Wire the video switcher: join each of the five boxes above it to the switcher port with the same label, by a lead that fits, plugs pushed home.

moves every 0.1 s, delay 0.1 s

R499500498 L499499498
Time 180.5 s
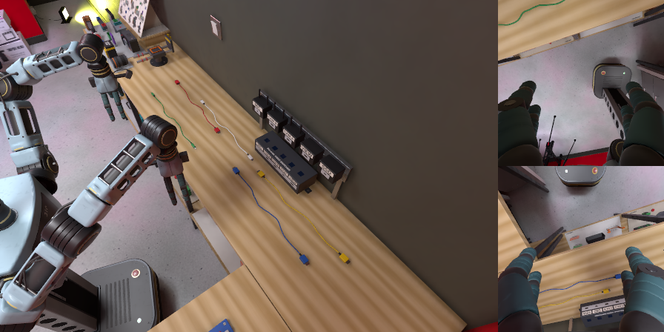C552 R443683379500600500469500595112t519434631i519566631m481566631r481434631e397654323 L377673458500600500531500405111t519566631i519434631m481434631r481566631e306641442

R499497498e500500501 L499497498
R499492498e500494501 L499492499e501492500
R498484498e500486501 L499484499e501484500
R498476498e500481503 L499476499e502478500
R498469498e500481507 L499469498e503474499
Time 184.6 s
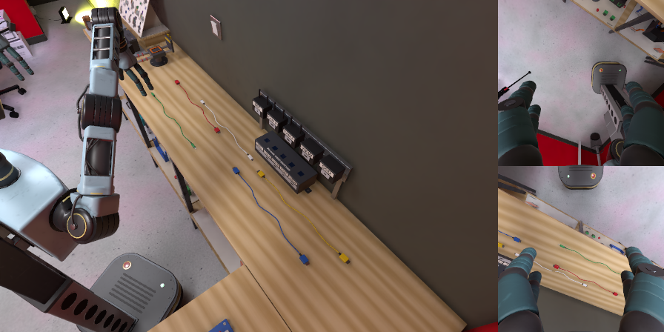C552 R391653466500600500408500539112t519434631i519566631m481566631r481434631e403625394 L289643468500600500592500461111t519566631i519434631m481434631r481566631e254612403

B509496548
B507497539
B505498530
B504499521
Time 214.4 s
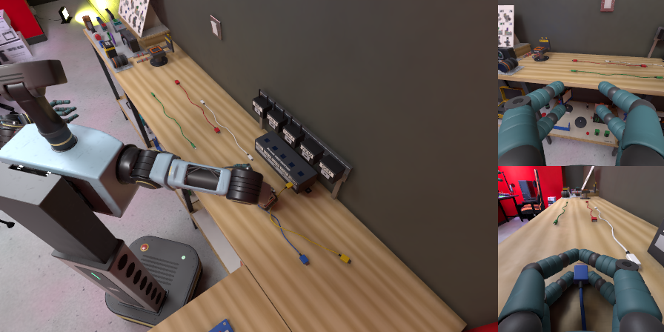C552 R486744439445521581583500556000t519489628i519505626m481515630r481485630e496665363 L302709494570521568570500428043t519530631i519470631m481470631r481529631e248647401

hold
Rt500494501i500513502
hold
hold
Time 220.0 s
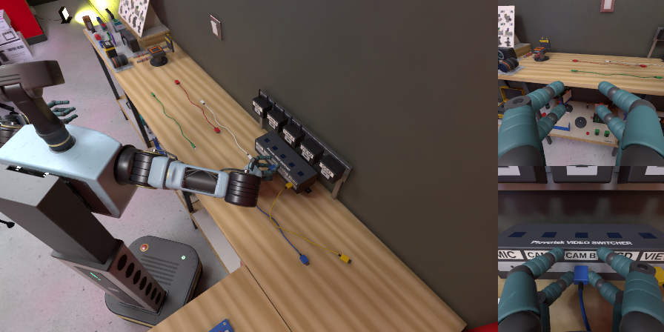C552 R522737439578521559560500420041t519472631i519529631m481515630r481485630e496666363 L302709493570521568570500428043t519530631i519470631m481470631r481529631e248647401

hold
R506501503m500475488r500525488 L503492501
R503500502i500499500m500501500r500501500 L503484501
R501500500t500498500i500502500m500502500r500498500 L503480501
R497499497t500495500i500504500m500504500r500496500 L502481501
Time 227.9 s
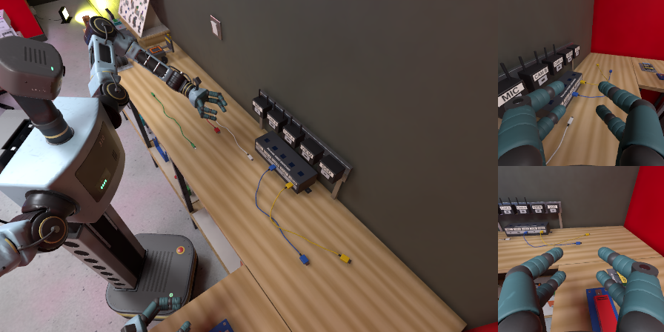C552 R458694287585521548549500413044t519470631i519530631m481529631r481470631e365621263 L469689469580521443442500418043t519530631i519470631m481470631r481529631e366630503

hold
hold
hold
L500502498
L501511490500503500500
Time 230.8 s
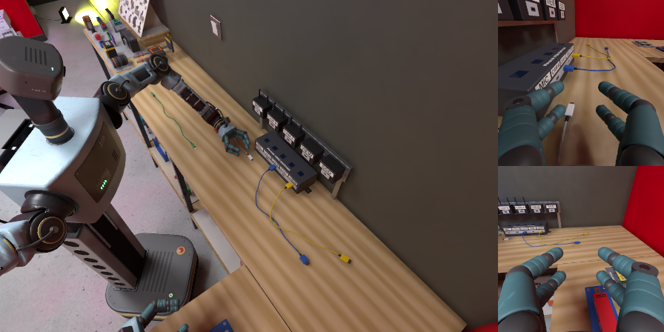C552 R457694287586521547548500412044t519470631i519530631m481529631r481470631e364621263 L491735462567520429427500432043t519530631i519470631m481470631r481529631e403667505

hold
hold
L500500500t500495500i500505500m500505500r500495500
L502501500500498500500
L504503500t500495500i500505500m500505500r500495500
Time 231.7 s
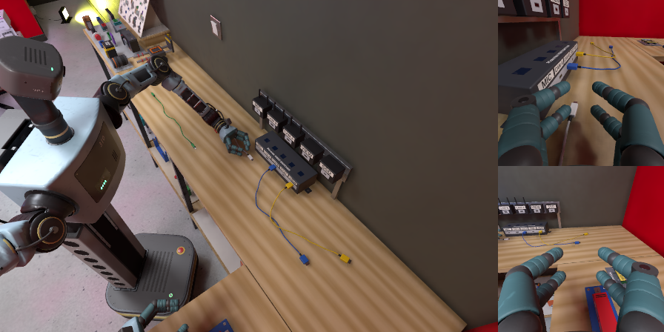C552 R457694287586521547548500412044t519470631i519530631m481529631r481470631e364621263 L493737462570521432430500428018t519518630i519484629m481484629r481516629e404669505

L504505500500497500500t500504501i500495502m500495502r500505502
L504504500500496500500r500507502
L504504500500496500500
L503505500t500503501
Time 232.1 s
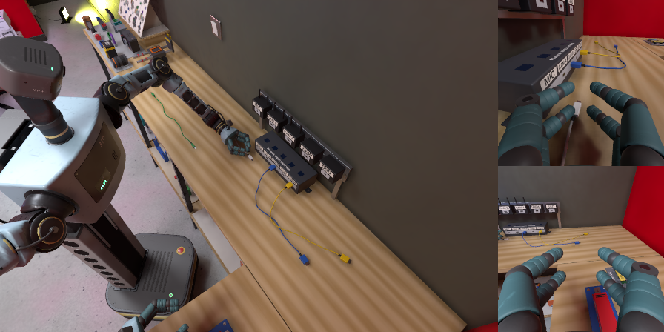C552 R457694287586521547548500412044t519470631i519530631m481529631r481470631e364621263 L495739462573521435433500426024t519521631i519481631m481481631r481519631e404670504

L502506500500497500500
L501507500500497500500
L501507500501497500500i500499500m500499500
L501506500501497500500
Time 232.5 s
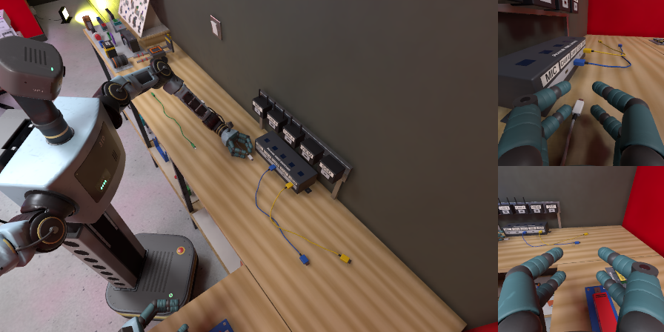C552 R457694287586521547548500412044t519470631i519530631m481529631r481470631e364621263 L496741462575521437436500423026t519522631i519479631m481479631r481521631e405672503

L501506500500497500500
L500506500500497500500
L500507500
L500506500
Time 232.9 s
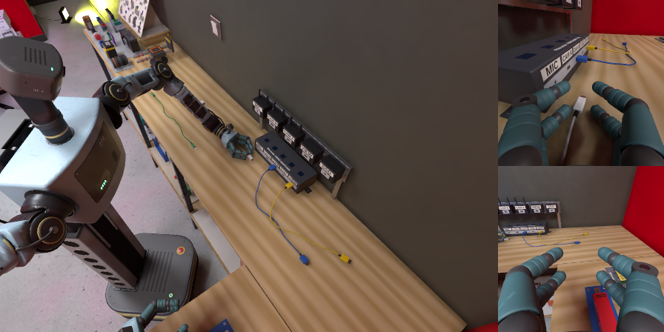C552 R457694287586521547548500412044t519470631i519530631m481529631r481470631e364621263 L496744462577521440438500421027t519522631i519479631m481479631r481521631e406673503

L500506500500499500500
L500499500
hold
L500499500
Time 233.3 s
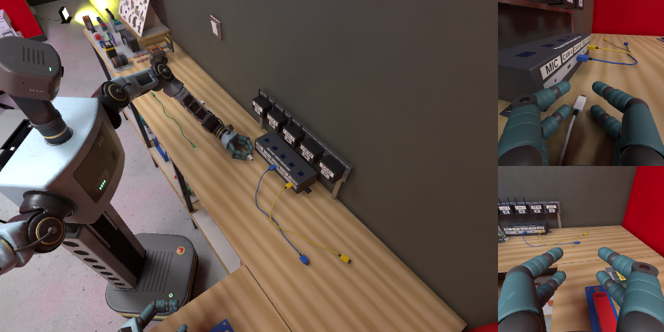C552 R457694286586521547548500412044t519470631i519530631m481529631r481470631e365621263 L496744462577521440439500421027t519522631i519479631m481478631r481521631e406673503

hold
hold
hold
L495500497
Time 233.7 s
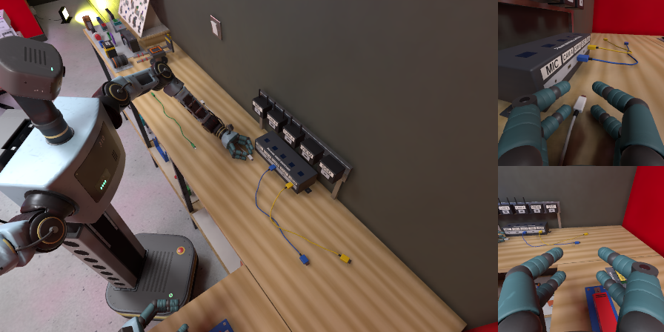C552 R457694287586521547548500412044t519470631i519530631m481529631r481470631e365621263 L496744462577521440439500421027t519522631i519479631m481479631r481521631e405673503

L491499495
L489499494499501500500
L489499494
L492499495
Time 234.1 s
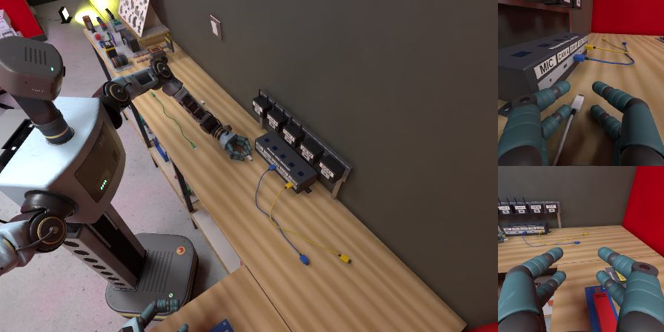C552 R457694287586521547548500412044t519470631i519530631m481529631r481470631e364621263 L493744461577521440438500421027t519522631i519479631m481478631r481521631e404672503

hold
L498499499500500499500
hold
hold
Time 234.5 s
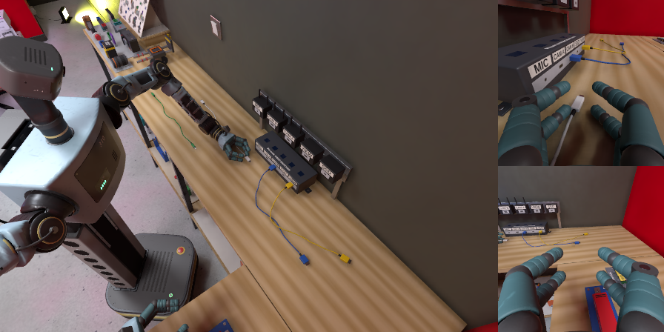C552 R457694287586521547548500412044t519470631i519530631m481529631r481470631e364621263 L493743460577521440438500421027t519522631i519479631m481478631r481522631e404672504

hold
L502499502500506500500
L505499503500513500500
L507499502500518500500
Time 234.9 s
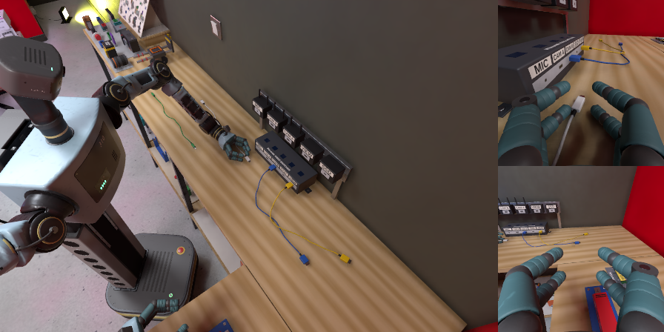C552 R457694287586521547548500412044t519470631i519530631m481529631r481470631e364621263 L493743460575520437436500424027t519522631i519479631m481478631r481522631e404672503

L507501501500520500500
L507501500500520501500
L506501499500519501500
L503501499501513501500
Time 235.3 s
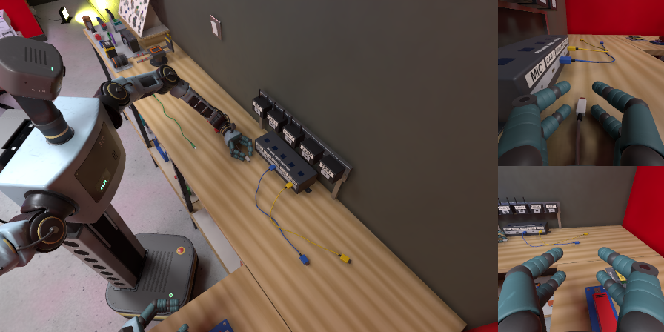C552 R457694287586521547548500412044t519470631i519530631m481529631r481470631e364621263 L496744460556520420418500443027t519522631i519478631m481478631r481522631e413676498

L501500499501507500500
hold
hold
hold
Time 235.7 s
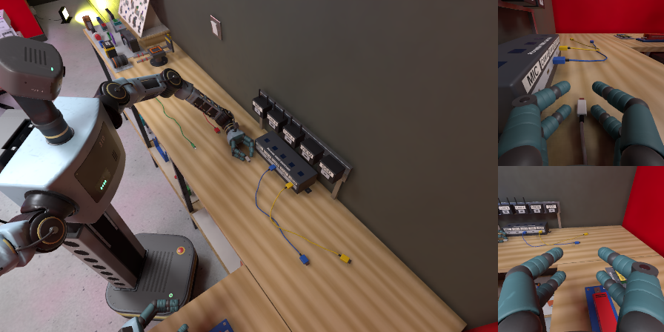C552 R457694287586521547548500412044t519470631i519530631m481529631r481470631e364621263 L496744460551521416415500448027t519522631i519478631m481478631r481522631e415677497

L499500499t500494500i500506500m500506500r500494500
L499500498t500494499i500507498m500507498r500494498
L499500499499501500500t500482493i500528488m500528488r500473488
Lt500469482i500544468m500545468r500455469
L499500500t500465473i500546453m500548452r500452453
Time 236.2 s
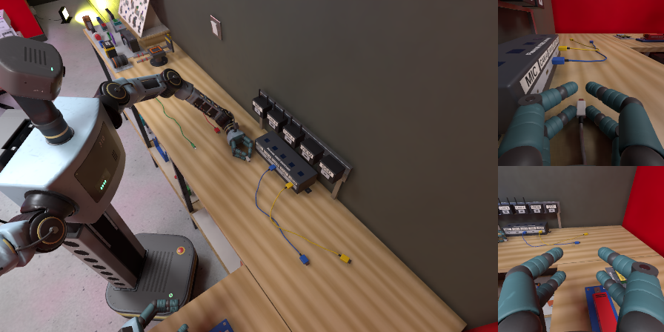C552 R457694287586521547548500412044t519470631i519530631m481529631r481470631e364621263 L496744459550520416414500449000t519507627i519497625m481488629r481512629e416678496

Lt500474480i500535465m500545456r500454457
Lt500479485i500529474m500541465r500459466
Lt500484490i500523482m500536474r500464474
Lt500490494i500516489m500530482r500470482
Lt500496497i500508494m500523488r500478488
Lt500501500i500499499m500514494r500486494
Lt500507503i500490504m500505499r500495499
Lt500510504i500485505m500499500r500501500
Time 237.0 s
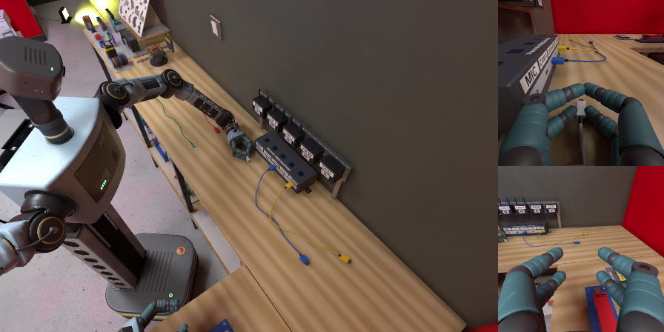C552 R457694287586521547548500412044t519470631i519530631m481529631r481470631e364621263 L496744459550520416414500449000t519510627i519496624m481488629r481512629e416678496

Lt500508503i500488505
Lt500487494i500518490m500526486r500475487
Lt500469480i500541467m500543465r500457466
Lt500466474i500544455m500547452r500453452
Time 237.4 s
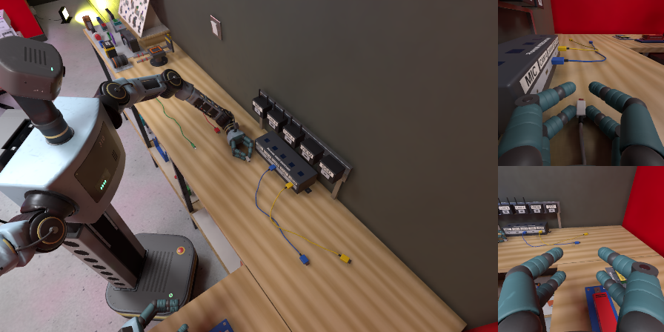C552 R457694287586521547548500412044t519470631i519530631m481529631r481470631e364621263 L496744459550520416414500449000t519509627i519496625m481488629r481512629e416678496

Lt500476482i500531469m500545457r500455457
Lt500499500i500508497m500544459r500456460
Lt500523506i500474509
hold
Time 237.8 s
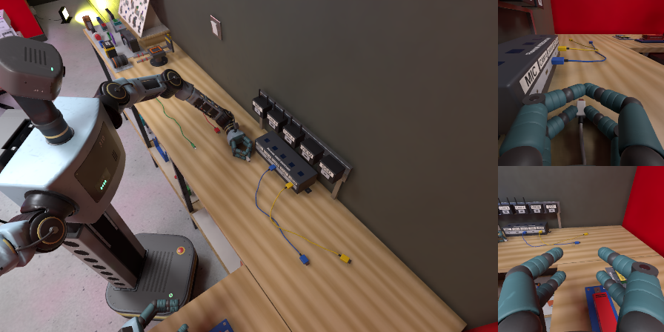C552 R457694287586521547548500412044t519470631i519530631m481529631r481470631e364621263 L496744459550520416414500449000t519513627i519496624m481489629r481511629e416678496

Lt500517504i500476507
Li500486502
Lt500501500
Li500497500
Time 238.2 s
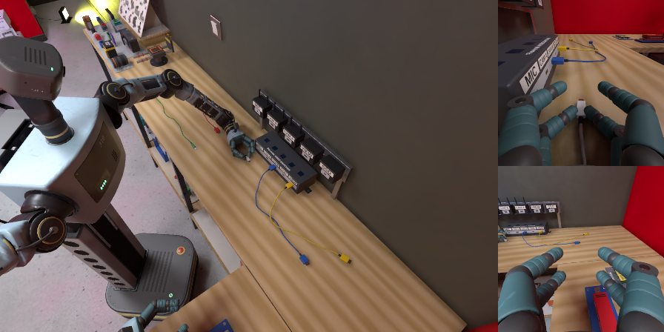C552 R457694287586521547548500412044t519470631i519530631m481529631r481470631e364621263 L496744459550520416414500449041t519529631i519472631m481489629r481511629e416678496

hold
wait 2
L499491499501499500500
L500483497501496499500
L501478492500490499500
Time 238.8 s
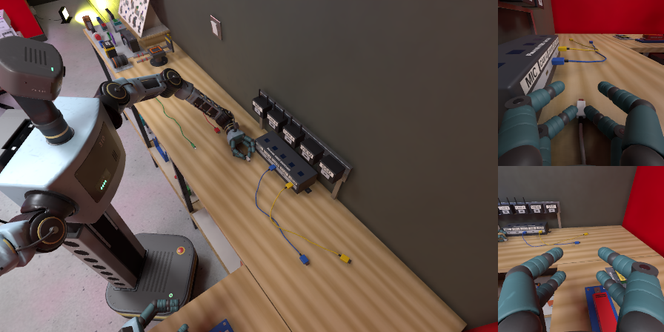C552 R458694287586521547548500412044t519470631i519530631m481529631r481470631e364621263 L496742459551521417415500447041t519529631i519471631m481489629r481511629e414676498

L502479487500484499500
L503483483500480499500
L503486480500478500500
L504489478500477500500
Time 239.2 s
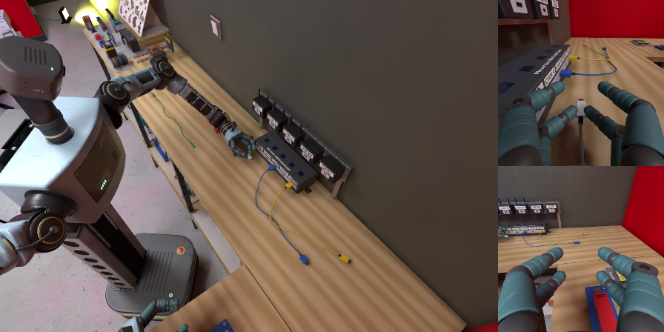C552 R457694287586521547548500412044t519470631i519530631m481529631r481470631e364621263 L498735454569520430428501430041t519529631i519471631m481489629r481511629e407671503

L504491477500477500500
L504493476500478500500
L504494476499478500500
L505495476499478500500e502516494
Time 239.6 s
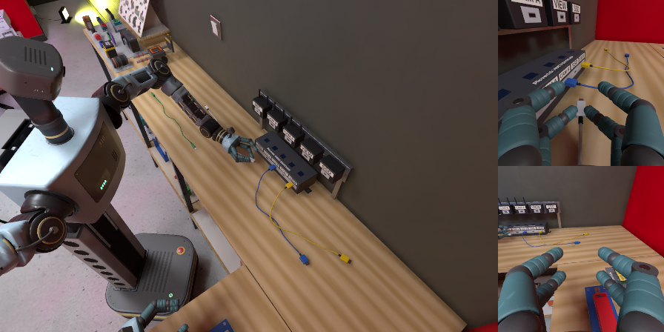C552 R457694287586521547548500412044t519470631i519530631m481529631r481470631e364621263 L500733447583520448447501415041t519529631i519471631m481489629r481511629e403671504

L506496477500477501500
L508498477500477501500
L509499477501476501500
L510500478501476501500
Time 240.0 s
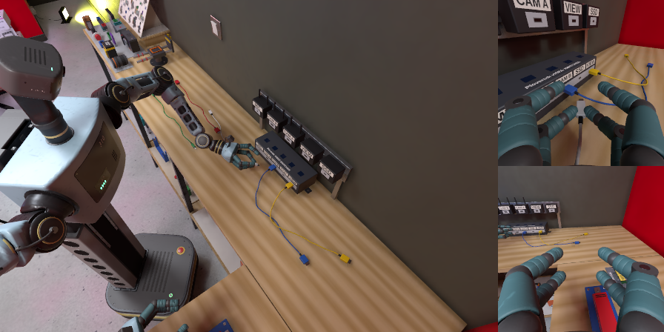C552 R457694287586521547548500412044t519470631i519530631m481529631r481470631e364621263 L504731439595520475474500403041t519529631i519471631m481489629r481511629e407680500

L510500479501476501500
L511501479501477501500
L513502479500477500500
L514503480500477500500
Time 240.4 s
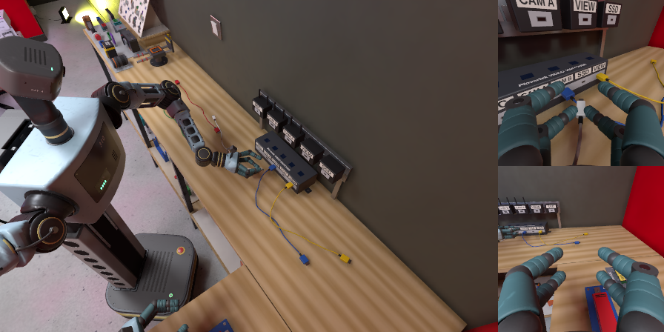C552 R457694287586521547548500412044t519470631i519530631m481529631r481470631e364621263 L508731432598521502502500400041t519529631i519471631m481489629r481511629e414691489

L515503480500477500500
L516503481500477500500e525525448
L516504482500477500500
L518504484500476500500
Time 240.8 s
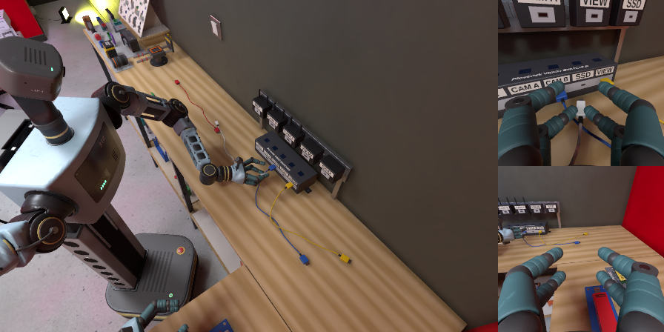C552 R457694286586521547548500412044t519470631i519530631m481529631r481470631e364621263 L514733426594521528529500404041t519529631i519471631m481489629r481511629e422701472

L519504485500476500500
L521503489500477499500
L521504494500480499500e514503440
L520505502500486500500e509499456
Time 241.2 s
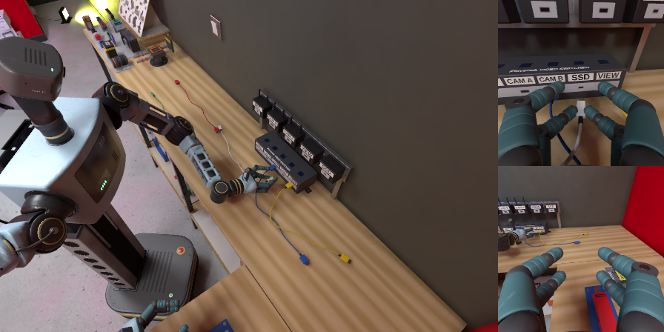C552 R457694286586521547548500412044t519470631i519530631m481529631r481470631e364621263 L521735422583521552554500416041t519529631i519471631m481489629r481511629e429704451

L517505507e506497475
L512503508
L506501506
hold
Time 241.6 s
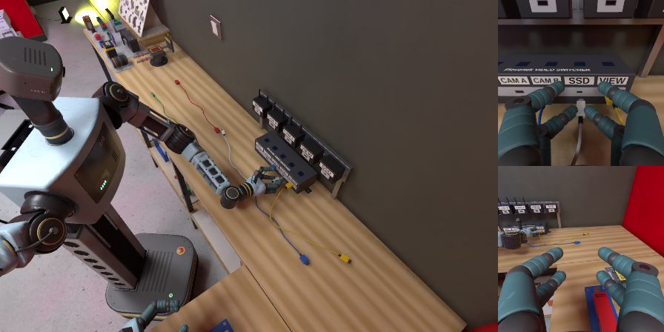C552 R457694286586521547548500412044t519470631i519530631m481529631r481470631e364621263 L526736424579521558559501419041t519529631i519471631m481489629r481511629e431703445

hold
hold
L500499502
L501499504499499500500
L503499506
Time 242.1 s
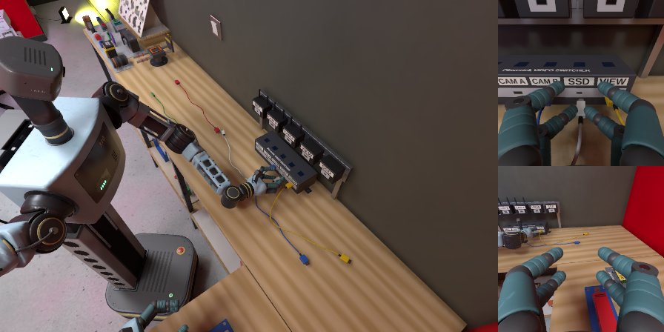C552 R457694286586521547548500412044t519470631i519530631m481529631r481470631e364621263 L526736424579521558559501419041t519529631i519471631m481489629r481511629e431703445

L504499506499499500500
L504499506499499500500
L504500505
L504500505
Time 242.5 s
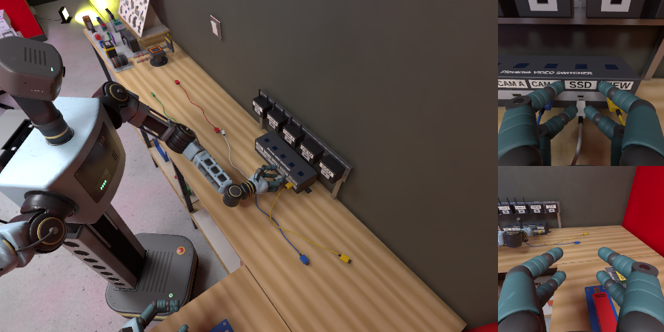C552 R457694286586521547548500412044t519470631i519530631m481529631r481470631e364621263 L528736426578522558560500420041t519529631i519471631m481489629r481511629e431703445

L504499505
L504499505e500501497
L504500505e499502495
L504500505e499502495
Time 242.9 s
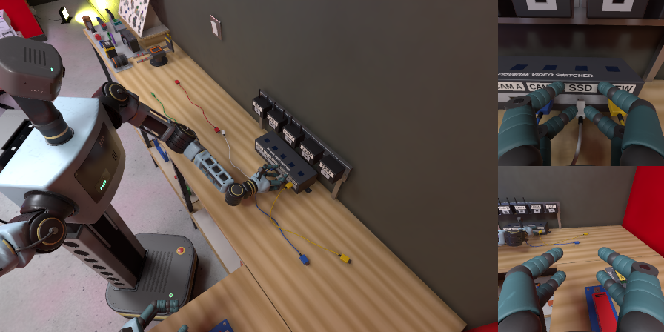C552 R457694286586521547548500412044t519470631i519530631m481529631r481470631e364621263 L529736427578522558560500420041t519529631i519471631m481489629r481511629e431703444

L505501506
L507501507
L508501508
L509501509
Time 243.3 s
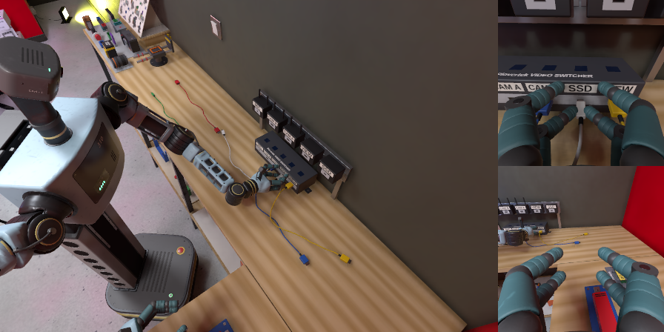C552 R457694286586521547548500412044t519470631i519530631m481529631r481470631e364621263 L530736427578523558560500420041t519529631i519471631m481489629r481511629e431703443

L511501510
L511502510
hold
Lt500500501
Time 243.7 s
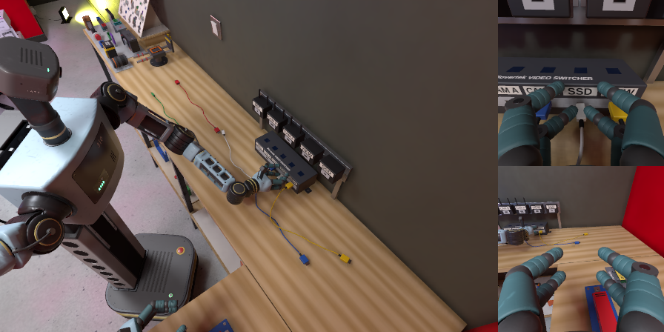C552 R456694286586520547548500412044t519470631i519530631m481529631r481470631e364621263 L531736428579522558559500419041t519529630i519471631m481489629r481511629e432702443

hold
Lt500499502i500500501
hold
Lt500508501i500492500
Lt500527500i500477500
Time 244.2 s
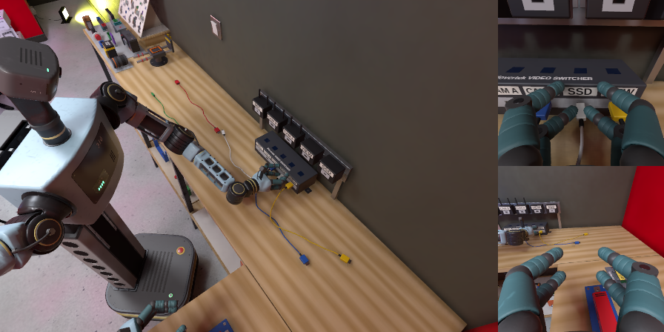C552 R456694286586520547548500412044t519470631i519530631m481529631r481470631e364621263 L531736428579521557559500419040t518528631i519471631m481489629r481511629e431703443

Lt500532500i500479500
Lt500537496i500477498
Lt500535492i500487499
Lt501537490i500493501
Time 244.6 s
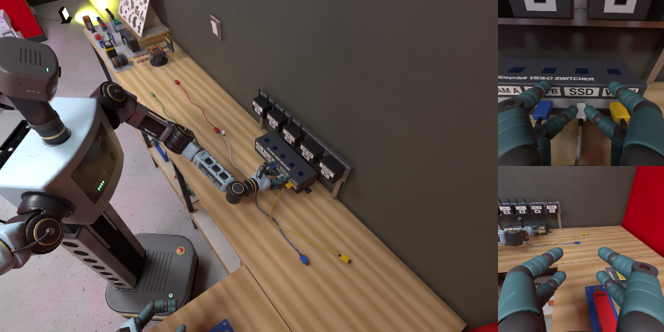C552 R456694286586520547548499413044t519470631i519530631m481529631r481470631e365621263 L530736428580521557558498419080t518544632i519448631m481489629r481511629e431703445

Lt501537489i500497502
Lt501538487i500497502
hold
hold
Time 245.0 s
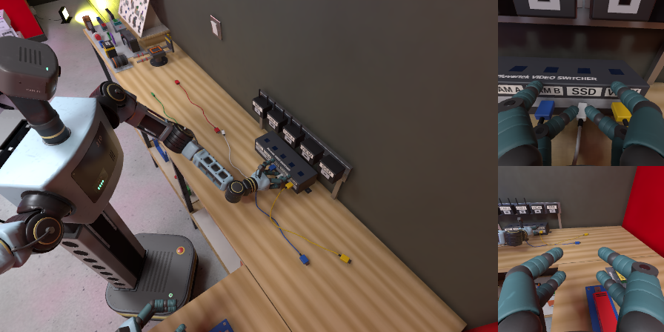C552 R456694287586520547548499413044t519470631i519530631m481529631r481470631e365621263 L530736429580521556558497419088t518547633i519442633m481490629r481513629e431703445

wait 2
L513502505
L514502505
L515502506
L516502507t500521497i500492498
L517502508t501523497i500489497
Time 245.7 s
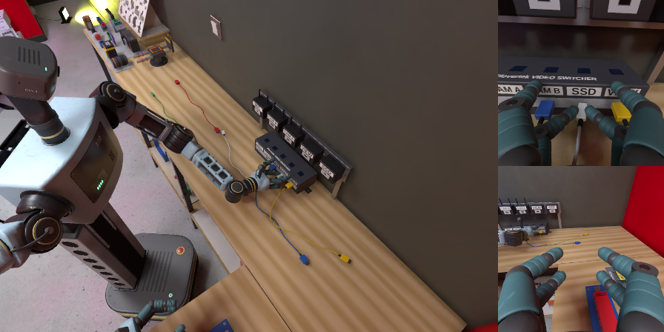C552 R456693286586520547548499412044t519470631i519530631m481529631r481470631e365621263 L530736429580521556558497419089t518546633i519441633m481490629r481513629e431703445

L518502509t501526495i500488496
L505504501500500501500t502534490
Lt503543483i500501500
Lt504546480i500504502
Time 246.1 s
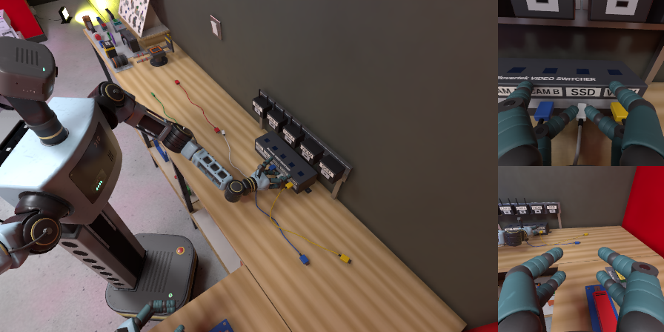C552 R456694286586520547548499412044t519470631i519530631m481529631r481470631e365621263 L530736429582520554556496417100t519546635i519430629m481490629r481512629e430704447

hold
hold
hold
hold
